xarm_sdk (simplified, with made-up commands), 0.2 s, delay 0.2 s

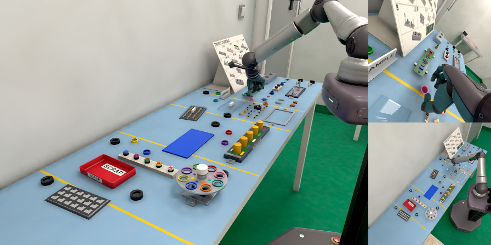R 358 -520 31, -1 -3 -100, -34 -94 3, 22, tips 17 21 106, 17 72 108, 6 44 75, -10 40 66, -21 39 59. Base. Camera 420 962 517, 18 -90 -41, -98 -19 0
arm.set_servo_cartesian([357.7, -520.2, 30.7, 178.2, -0.1, -19.9])
arm.set_gripper_position(191)
arm.move_thumb(17.1, 21.4, 106.0)
arm.move_index(16.9, 72.2, 107.5)
arm.move_middle(6.0, 43.8, 74.5)
arm.move_ring(-9.9, 40.1, 65.9)
arm.move_little(-21.4, 39.3, 59.4)
base.move(0.0, 0.0, 0.0)

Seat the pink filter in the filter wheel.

arm.set_servo_cartesian([356.1, -519.3, 4.1, 178.2, -0.1, -19.9])
arm.set_gripper_position(193)
arm.move_thumb(17.0, 21.2, 106.0)
arm.move_index(16.9, 72.3, 107.6)
arm.move_middle(6.0, 43.8, 74.6)
arm.move_ring(-10.3, 40.3, 65.4)
arm.move_little(-20.8, 39.4, 58.7)
